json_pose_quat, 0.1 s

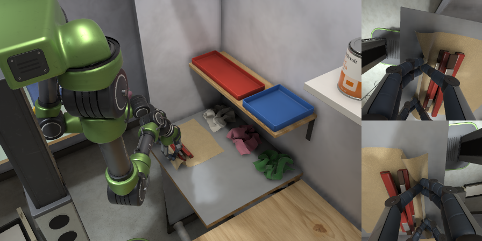R 382 69 928, -1 0 -100, -100 -1 1, 0, tips 0 -6 146, 12 5 147, -12 5 147. L 381 192 927, -1 0 -100, 100 6 -1, 0, tips 0 6 145, 12 -5 147, -12 -4 146. Base. Camera -50 -884 1997, 35 68 -64, 86 -50 -7
{"right": {"position": [0.382, 0.069, 0.928], "rotation": [0.002, 0.709, -0.705, -0.003], "gripper": 0.000, "thumb": [0.000, -0.006, 0.146], "index": [0.012, 0.005, 0.147], "middle": [-0.012, 0.005, 0.147]}, "left": {"position": [0.381, 0.192, 0.927], "rotation": [0.004, -0.686, -0.727, 0.003], "gripper": 0.000, "thumb": [0.000, 0.006, 0.145], "index": [0.012, -0.005, 0.147], "middle": [-0.012, -0.004, 0.146]}, "base": [0.000, 0.000, 0.000]}

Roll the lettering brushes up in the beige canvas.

{"right": {"position": [0.389, 0.068, 0.937], "rotation": [0.017, 0.710, -0.704, -0.016], "thumb": [0.000, 0.012, 0.137], "index": [0.012, -0.009, 0.141], "middle": [-0.012, -0.009, 0.141]}, "left": {"position": [0.388, 0.194, 0.936], "rotation": [0.021, -0.688, -0.726, 0.017], "thumb": [0.000, -0.010, 0.137], "index": [0.012, 0.007, 0.141], "middle": [-0.012, 0.007, 0.141]}}
